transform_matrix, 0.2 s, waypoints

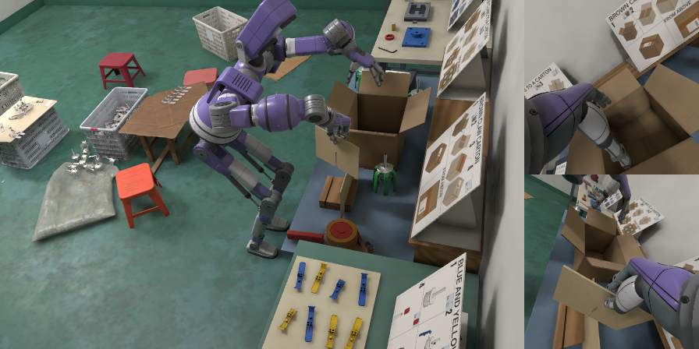R 513 -302 291, -1 0 -100, 52 85 0, 0, tips 15 38 124, 24 51 125, 6 52 124, -10 42 56. L 544 -1 334, 0 0 -100, -100 0 0, 96, tips 15 12 123, 21 -106 124, 4 -106 125, -13 -107 122. Base. Camera 844 -1530 1326, -34 66 -67, 93 34 -14
right matrix: -0.854 0.520 -0.006 0.513 0.520 0.854 0.001 -0.302 0.006 -0.002 -1.000 0.291; gripper: 0.000; thumb: 0.015 0.038 0.124; index: 0.024 0.051 0.125; middle: 0.006 0.052 0.124; ring: -0.010 0.042 0.056
left matrix: -0.001 -1.000 0.003 0.544 -1.000 0.001 -0.001 -0.001 0.001 -0.003 -1.000 0.334; gripper: 0.096; thumb: 0.015 0.012 0.123; index: 0.021 -0.106 0.124; middle: 0.004 -0.106 0.125; ring: -0.013 -0.107 0.122
base: 0.000 0.000 0.000

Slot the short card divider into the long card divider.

right matrix: -0.971 0.240 0.001 0.532 0.240 0.971 0.004 -0.302 0.000 0.004 -1.000 0.289; thumb: 0.017 0.054 0.118; index: 0.022 0.043 0.122; middle: 0.006 0.046 0.122
left matrix: 0.000 -1.000 0.000 0.543 -1.000 0.000 0.000 -0.001 0.000 0.000 -1.000 0.335
